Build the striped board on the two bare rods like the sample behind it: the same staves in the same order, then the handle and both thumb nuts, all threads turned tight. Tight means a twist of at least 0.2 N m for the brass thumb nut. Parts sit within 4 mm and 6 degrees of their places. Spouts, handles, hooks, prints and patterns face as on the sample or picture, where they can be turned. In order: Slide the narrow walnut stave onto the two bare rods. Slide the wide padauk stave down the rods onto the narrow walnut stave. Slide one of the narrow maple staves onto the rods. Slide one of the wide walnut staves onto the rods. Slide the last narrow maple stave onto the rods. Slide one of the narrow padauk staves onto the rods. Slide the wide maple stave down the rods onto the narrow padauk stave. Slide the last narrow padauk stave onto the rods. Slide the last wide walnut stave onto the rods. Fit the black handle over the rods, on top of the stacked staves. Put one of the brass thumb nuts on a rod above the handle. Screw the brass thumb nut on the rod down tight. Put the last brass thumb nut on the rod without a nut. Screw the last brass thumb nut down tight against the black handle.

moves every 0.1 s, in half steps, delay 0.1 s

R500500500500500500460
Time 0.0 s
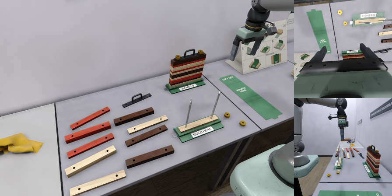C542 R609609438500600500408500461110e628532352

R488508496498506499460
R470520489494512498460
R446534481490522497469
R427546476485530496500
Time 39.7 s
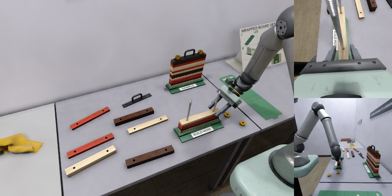C542 R583670412435570472461500592047e610550386

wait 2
R500486500
R502470501
R509452505501500498500
R520446511503498497500
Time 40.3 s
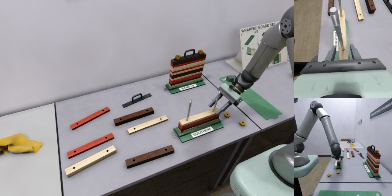C542 R584664413435571472461500592047e612546381

R536466516504496493500
R547496525503494490500
R540520533504494488500
R522530539507494485500
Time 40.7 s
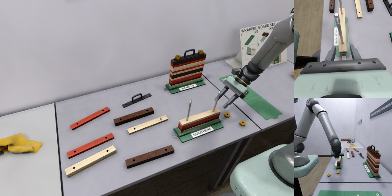C542 R592661418441576472457500590047e614545381

R484526541508494484500
R449516543510496482500
R421506539511498480500
R409502532510498482500e444510477
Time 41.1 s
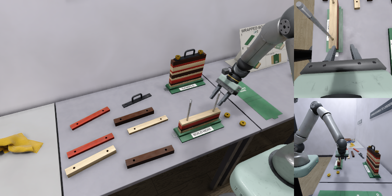C542 R583665427453585476454500589047e607548381

R403500521510500482500
R399500513508500484500
R400500506510500485500
R401502501510502485500
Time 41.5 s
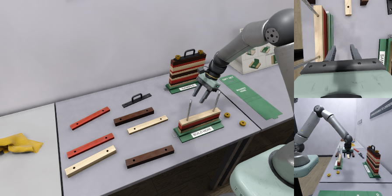C542 R561665430465592481454500589047e594551375

R400500496509502486500
R400502493507502485500
R400504490507502485500
R399502487507502488500e438534468
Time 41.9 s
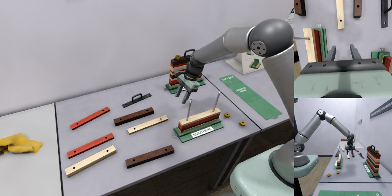C542 R539666429476596487455501589047e582556369

R401502489507502488500
R402502487509502486500
R401502486507502488500
R401502486506502487500
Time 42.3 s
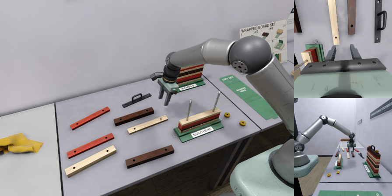C542 R517666426485599493456500590047e569566363

R401504486506502487500
R402506484507502488500
R405512487507502488500
R412520488506502489500
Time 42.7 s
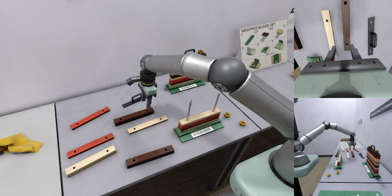C542 R498667423494600497458500591047e560577361

R434530490504502493500
R459532493503500497500
R481524498501500498500
R493512499
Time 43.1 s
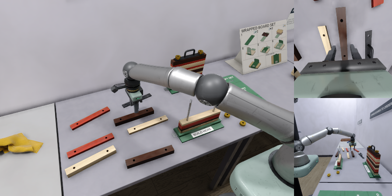C542 R485674420500600500459500591047e552594364

hold
hold
R500500500
hold
R500504500
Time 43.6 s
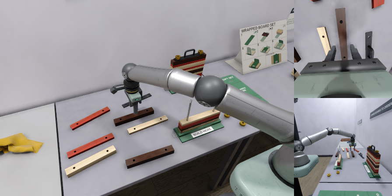C542 R485674421500600500459500591047e552595364

R502518501
R502534501
R500544500
R500548500
